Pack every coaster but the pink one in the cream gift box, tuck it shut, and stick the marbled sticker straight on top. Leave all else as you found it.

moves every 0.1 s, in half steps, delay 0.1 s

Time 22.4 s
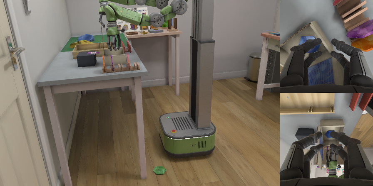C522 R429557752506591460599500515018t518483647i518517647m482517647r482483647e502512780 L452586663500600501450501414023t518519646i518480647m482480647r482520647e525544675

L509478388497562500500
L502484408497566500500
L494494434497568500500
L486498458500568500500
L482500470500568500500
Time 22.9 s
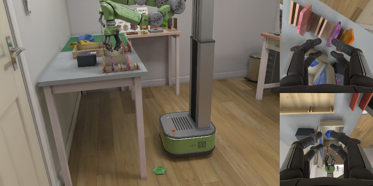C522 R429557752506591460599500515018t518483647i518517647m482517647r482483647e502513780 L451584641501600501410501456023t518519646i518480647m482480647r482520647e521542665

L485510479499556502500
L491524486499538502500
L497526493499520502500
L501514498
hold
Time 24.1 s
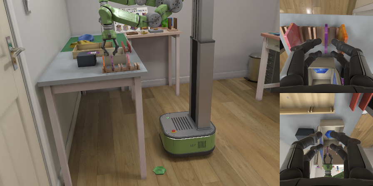C522 R429557752506591460599500515018t518483647i518517647m482517647r482483647e502513780 L448589638500600500401500486023t518519646i518480647m482480647r482520647e519543664

L503498502
hold
L503502500t500498500i500503500m500503500r500496500
L502516501t500495500i500505500m500505500r500494500
L502530504i500505500m500505500
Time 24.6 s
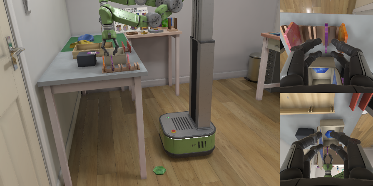C522 R429557752506591460599500515018t518483647i518517647m482517647r482483647e502513780 L448589638500600500401500485021t518518646i518481647m482482647r482518647e519544664

L503526502t500495500i500505500m500505500r500494500
L503514502t500495500i500505500m500505500r500494500
L503502500t500495500i500505500m500505500r500494500
Lt500495500i500505500m500505500r500494500
L503498500t500495500i500506500m500503500r500497500
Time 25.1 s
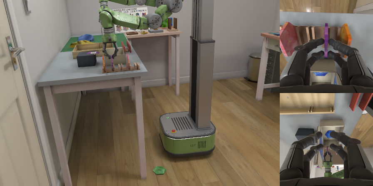C522 R429557752506591460599500515018t518483647i518517647m482517647r482483647e502513780 L448594639500600500401500485006t518511647i518488647m482488647r482510647e520545664

L503498502t500496498i500507497m500507497r500492496
Lt500489494i500518491m500518491r500482490
L502494501t500482490i500527484m500528484r500472484
Re496496499 L503472500t500481489i500528483m500529483r500471483e490498497
L503442500500496500500m500528484e488488496
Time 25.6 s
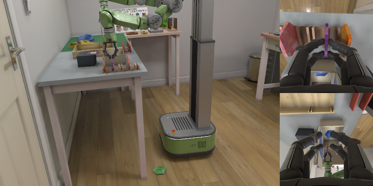C522 R429557752506591460599500515018t518483647i518517647m482517647r482483647e502512780 L448594639500600500401500485002t518509646i518491646m482490646r482508646e519545664

L503414502498490499500t500482490i500527484
L502394504497484500500
L510398510496472499500r500472484
L515412516494458498500
L518446526493444500500
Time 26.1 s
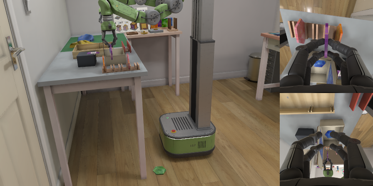C522 R429557752506591460599500515018t518483647i518517647m482517647r482483647e502512780 L448571639500600498405499470001t518508646i518491646m482490646r482508646e517535665

L521478535490434500500
L520498547489430502500
L514502562486430505500
L505504585484432505500
L498506609481432506500
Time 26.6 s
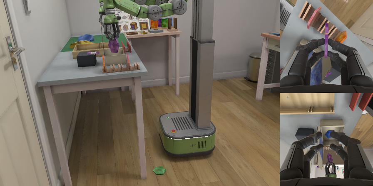C522 R429557752506591460599500515018t518483647i518517647m482517647r482483647e502512780 L452567651501599487439491421001t518508646i518491646m482490646r482508646e523532675

L491510625479432509500
L488512629476434512500
L488516629475436514500
L488524622477440515500
L490552596476456512500
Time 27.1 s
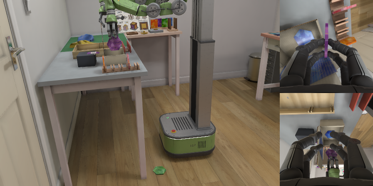C522 R429557753506591460599500515018t518483647i518517647m482517647r482483647e502512780 L449571683505595468495468405001t518508646i518491646m482490646r482508646e521528693

L493580564477472508500
L496594536479488502500
L497588518483496500500
L502566504490500500500
L504544498
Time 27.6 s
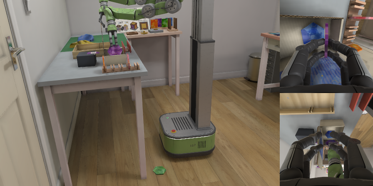C522 R429557753506591460599500515018t518483647i518517647m482517647r482483647e502512780 L447592696509587451513450414001t518508646i518491646m482490646r482508646e516533703

L504520495
hold
hold
hold
hold
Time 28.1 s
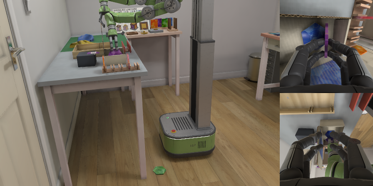C522 R429557753506591460599500515018t518483647i518517647m482517647r482483647e502512780 L447596696508587451513450414001t518508646i518491646m482490646r482508646e516534702

hold
L504498498
L504498495
Le496470499
Le494472501
Re494504501
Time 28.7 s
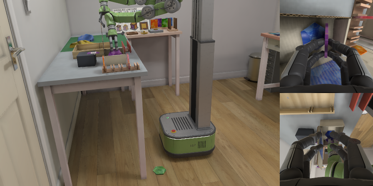C522 R429557753506591460599500515018t518483647i518517647m482517647r482483647e502512780 L447596695508587451513450414001t518508646i518491646m482490646r482508646e516532702

L503498500e496494502
Le496498502
hold
hold
L502506511t500491496i500515493m500515493r500485493
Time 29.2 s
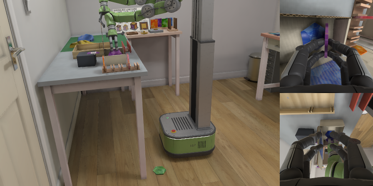C522 R429557753506591460599500515018t518483647i518517647m482517647r482483647e502512780 L447596695508587451513450414001t518508646i518491646m482490646r482508646e516531702

L500514524t500501500i500501500m500501500r500499500
L499522536i500499500m500499500r500501500
L497530538502500501500t500502500i500499500m500499500r500502500
L497538532510500503500t500502500i500499499m500499499r500502500
L499542522524500505500t500503500i500499499m500499499r500503500
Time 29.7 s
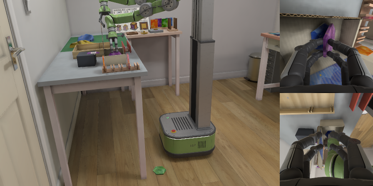C522 R429557753506591460599500515018t518483647i518517647m482517647r482483647e502512780 L446603704507588453513452413008t518511646i518486648m482486647r482510646e512530707

L502546514540500507500t500509500i500494498m500494498r500511500
L504544505551500507500t500511500i500494498m500494498r500511500
L504526498556502508500t500511501i500496498r500509500
L505506494553500509500t500505501i500499499m500500499r500504500
L502482497537500507500t500499500i500500501m500501500r500499500
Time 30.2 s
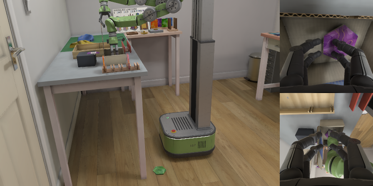C522 R429557753506591460599500515018t518483647i518517647m482517647r482483647e502512780 L446611707501600492515492401028t518523646i518479646m482479646r482522646e520539695

L503466500518502503500t500497500i500501501m500501501
L504448498504506501500t500497500m500501501r500497500
L511438488500510500500
L514428456500524500500i500501500
L519430420501536498500
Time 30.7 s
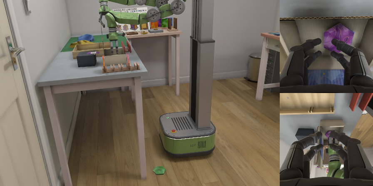C522 R429557753506591459599500515018t518483647i518517647m482517647r482483647e502512780 L447598704499600500506500400023t518520646i518480647m482480647r482520646e524537691

L518446390501544498500
L517466374498548499500
L516476368498552499500
L515476370498552499500
L517476371498550499500
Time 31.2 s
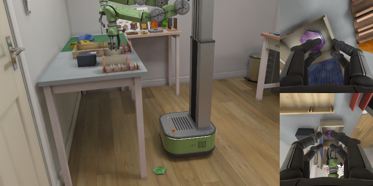C522 R429557752506591460599500515018t518483647i518517647m482517647r482483647e502512780 L451588672500600501463501407023t518520646i518480647m482480647r482519646e527537679

L515478373498550499500
L507478377498556499500
L495480388497562500500
L469488416499566502500
L447496447499568502500
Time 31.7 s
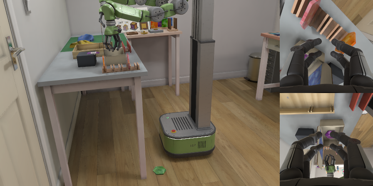C522 R429557752506591460599500515018t518483647i518517647m482517647r482483647e502512780 L450584642500600501421501439023t518520646i518480647m482480647r482519646e522534666

L432500471499570502500
L431504482497566500500
L448518490497548500500
L471528496498530503500
L490522500
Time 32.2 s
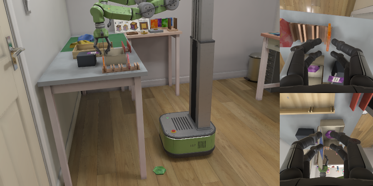C522 R429557752506591460599500515018t518483647i518517647m482517647r482483647e502512780 L435587636501600500401501483023t518520646i518480647m482480647r482519646e508527661

L499506504499504502500
hold
hold
hold
hold
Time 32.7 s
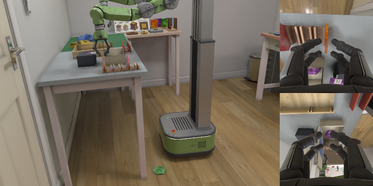C522 R429557752506591460599500515018t518483647i518517647m482517647r482483647e502512780 L434588636501600500401501485023t518520646i518480647m482480647r482519646e508527661

hold
L502498504
L504498505
L504498505
hold
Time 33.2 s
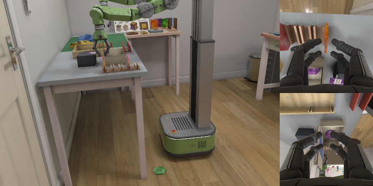C522 R429557752506591460599500515018t518483647i518517647m482517647r482483647e502512780 L434589637501600500401501485023t518520646i518480647m482480647r482519646e508527661

hold
L502516501t500497500i500504500m500504500r500497500
L502532501t500495500i500505500m500505500r500496500
L504530501i500505500m500505500
L504514501t500495500i500505500m500505500r500496500
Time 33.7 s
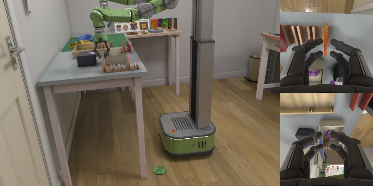C522 R429557752506591460599500515018t518483647i518517647m482517647r482483647e502512780 L434594637501600500401501485015t518515646i518485647m482484647r482516646e507528661

Lt500496500i500505500m500505500r500496500
L504498501t500496500i500505500m500505500r500496500
Lt500496500i500506500m500505500r500496500
L503498502t500495500i500506500m500505500r500496500
Lt500501500i500501500m500501500r500496501
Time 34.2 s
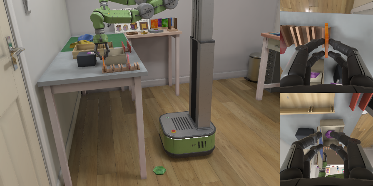C522 R429557752506591460599500515018t518483647i518517647m482517647r482483647e502512780 L434594637501600500401501485005t518511647i518490648m482490647r482512647e508529661

L502494501t500496498i500507497m500506497r500496498
L503472500t500488494i500518491m500517492r500485493
L504442501499498502500t500480490i500527484m500527485r500476486
L506412502499490502500t500479489i500530482m500529483r500473484
L511396505500482500500i500529483e493472500
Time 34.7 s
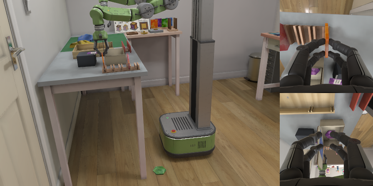C522 R429557752506591460599500515018t518483647i518517647m482517647r482483647e502512780 L434584637500600499402500482002t518509646i518492646m482492646r482510646e508527662

L524396508497470500500
L539414514494458498500r500474485
L559448521491444499500m500527484
L572480527490434500500
L570498543489428502500
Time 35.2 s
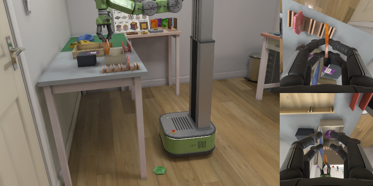C522 R429557752506591460599500515018t518483647i518517647m482517647r482483647e502512780 L445567640500600493417496444001t518509646i518492646m482492646r482510646e517526666

L554502561486428502500
L529506593485432504500
L506510618482434504500
L493512633480436508500
L488512637479436509500
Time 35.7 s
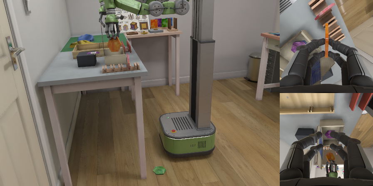C522 R429557752506591460599500515018t518483647i518517647m482517647r482483647e502512780 L451569665503598478465481408001t518509646i518492646m482492646r482510646e525526681

L487512634478438514500
L488518629477442515500
L490544609476454512500
L493570581476468510500
L495588548478484504500
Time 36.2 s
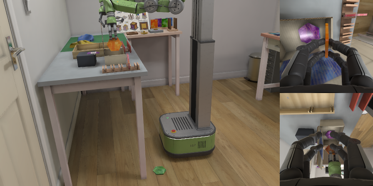C522 R429557753506591460599500515018t518483647i518517647m482517647r482483647e502513780 L448578694507591459511458410001t518509646i518492646m482492646r482510646e519523699

L495588524482496502500
L498568506490500500500
L501544498
L505520496
L505506496
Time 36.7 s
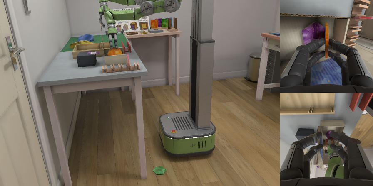C522 R429557753506591460599500515018t518483647i518517647m482517647r482483647e502513780 L447594698508587451513450414001t518509646i518492646m482492646r482510646e515527704

hold
hold
hold
hold
L504498495
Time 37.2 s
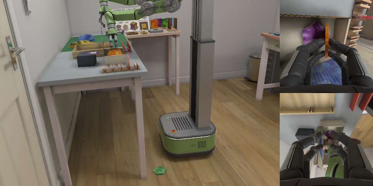C522 R429557753506591460599500515018t518483647i518517647m482517647r482483647e502512780 L447594698508587451513451414001t518509646i518492646m482492646r482510646e515528703

L505498494
hold
hold
L504498498
hold
R506500499t500497500i500503500m500503500r500497500 L503500502t500487494i500520490m500518491r500482491
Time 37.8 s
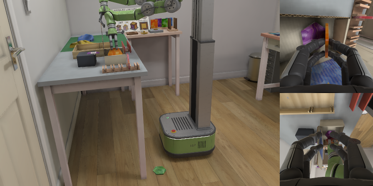C522 R429557753506591460599500515018t518483647i518517647m482517647r482483647e502512780 L447594697508587451513451414001t518509646i518492646m482492646r482510646e515528703

R514502498503500502500t500491500i500509500m500509500r500491500 L499506514t500497498i500505498m500505498r500495498
R524504498505502504500t500486500i500514500m500514500r500486500 L498514526t500501500i500499500m500499500r500501500
R534506495506502505500t500484500i500518500m500518500r500483500 L499524536t500501500i500499500m500499500
R541510495508502506500t500483500i500519500m500519500r500481500 L499532536502500501500t500502500i500499499m500499499r500502500
R544512497511502505500t500483500i500519500m500519500r500481500 L499538529512500504500t500503500i500499499m500499499r500503500
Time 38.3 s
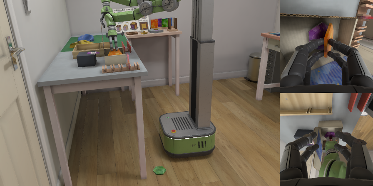C522 R435559752502593464599503514055t518464647i518535647m482535647r482465647e509517779 L446599704508587451513450414007t518511646i518488647m482488647r482511646e512527707

R545512496509502504500t500482499i500519499m500519499r500481499 L499544522526500504500t500508500i500493499m500494499r500508500
R547510492509502504500t500482499i500519499m500519499r500481499 L502546511543500506500t500510500i500491499m500492499r500511500
R547512492511502505500t500482499i500518499m500518499r500482499 L502540504553500509500t500509501i500491499m500492499r500511501e536548447
R546512491511502505500t500488500i500512500m500512500r500488500 L504522498556500511500t500504501m500495499r500508501e541548440
R545512493511502505500 L505500494550500509500t500500501i500499499m500499499r500500501
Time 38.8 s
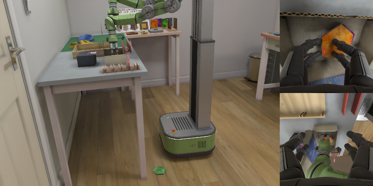C522 R446562751496596472599507512109t518437646i518562647m482562647r482438647e523524777 L446610708503599485515485402028t518522647i518478646m482478646r482524646e518536698

R545510496510502507500e541530495 L502476497533500506500t500495499i500507499m500507499r500494499e516508472
R547514497510502507500t500501500e541538495 L503464500513502502500t500488496i500518495m500518495r500483495e508494486
R546512498511502505500t500501500 L504450498t500499500i500499501m500499501r500500501e504488495
R544512497511502505500 L513438489i500497502m500496502r500502502
R544514497511502505500 L527422470500500503500
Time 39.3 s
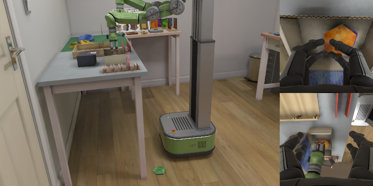C522 R457566751490598482599512510112t518436646i518564647m482564647r482436647e535531776 L446599708500600500515500401018t518517646i518483646m482483646r482518646e523535693

R548514495508504506500 L545416448501502506500m500498501
R547510492510502507500 L563428427499502509500i500499500
R546510494511502505500 L572444414498504513500
R546512494511502505500 L576454409498504513500
R545514496510502507500 L576456409496504512500
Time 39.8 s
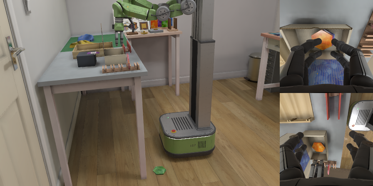C522 R469569750483598491598517509112t518436646i518564647m482564647r482436647e548535777 L461582689489599500512501401023t518519647i518481647m482481647r482520647e543537685

R540514497508502506500 L573456412496504512500
R536512499508502503500e518504503 L569460419497504510500e571512484
R527508500506502502500 L556468437497502508500
R520506500503502502500 L539478457496502505500
R510502500 L518488478
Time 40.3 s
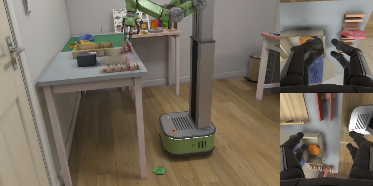C522 R477572749479598497597521509112t518436646i518564647m482564647r482436647e556538778 L476572671479598499509501400023t518519647i518480647m482481647r482520647e560539681

L507498493
hold
hold
hold
hold
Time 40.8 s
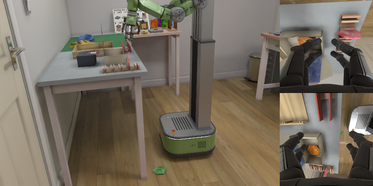C522 R477572749480598498598521508112t518436646i518564647m482564647r482436647e557538778 L476572670480598498509500400023t518519647i518480647m482481647r482520647e561539681

R506498499502500501500 L503498502
hold
R503500500
L502500501
hold
hold
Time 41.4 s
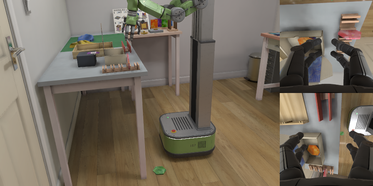C522 R477572749479598498597521509112t518436646i518564647m482564647r482436647e557538778 L477572670480598498509500400023t518519647i518480647m482481647r482520647e561539681

B498501504
B495505515
B490509529
B485514542
B480517553
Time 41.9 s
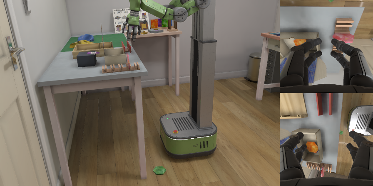C522 R480572739480598496597521516112t518436646i518564647m482564647r482436647e558538773 L485572660480598496516499401023t518519647i518480647m482481647r482520647e569539677

B477520562
B474522570
B473523575
B472523577
B472523576
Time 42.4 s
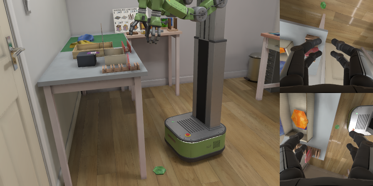C522 R499572700481598492589521540112t518436646i518564647m482564647r482436647e564538754 L524572626481598492541500409023t518519647i518480647m482481647r482520647e599539664

B472522573
B474521568
B478519561
B482516551
B486512539
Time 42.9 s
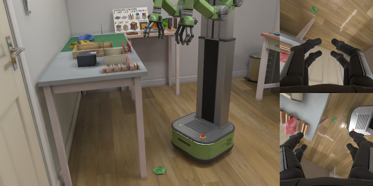C522 R524572672483598488577521560112t518436646i518564647m482564647r482436647e574538739 L566572605483598488561500421023t518519647i518480647m482481647r482520647e630539660

B491508526
B496504512
hold
hold
hold
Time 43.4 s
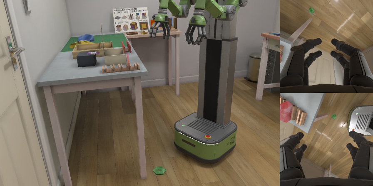C522 R529572667484598487574521563112t518436646i518564647m482564647r482436647e576538737 L574572602484598487565500424023t518519647i518480647m482481647r482520647e636539660

hold
hold
hold
R502502501 L503502502
R499508502e498508499 L499508502e498508499
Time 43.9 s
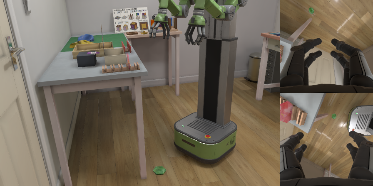C522 R529572667484598487574521563112t518436646i518564647m482564647r482436647e576538737 L574573602484598487565500424023t518519647i518480647m482481647r482520647e636539660

R499514502e498516499 L499514502e498516499
R500522503e500522500 L499520502e498522499
R502526501e500528500 L502526501e500528500
R503532502e500534500 L503532502e500534500
R503538502e500540500 L503538502e500540500
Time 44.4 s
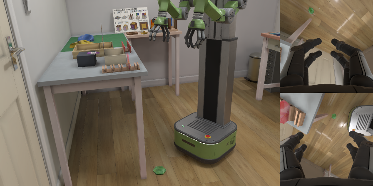C522 R529579667484598487574521563112t518436646i518564647m482564647r482436647e576544737 L574579602484598487565500424023t518519647i518480647m482481647r482520647e636546660

R503546502e500544500 L502544501e500544500
R502552501e500548500 L502550501e500548500
R499554502e500550500 L500554503e502550501
R499548502e500548500 L500550503e500548500
R502544501e500546500 L502546501e500546500
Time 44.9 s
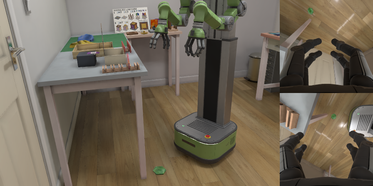C522 R528592667484598487574521563112t518436646i518564647m482564647r482436647e577557737 L574592602484598487565500424023t518519647i518480647m482481647r482520647e636558660

R503542502e500544500 L502542501e500544500
R503542502e500544500 L502540501e500544500
R500542503e500544500 L502540501e498544499
R500542503e498544499 L502542501e500544500
R500544500e498544499 L502544501e500544500
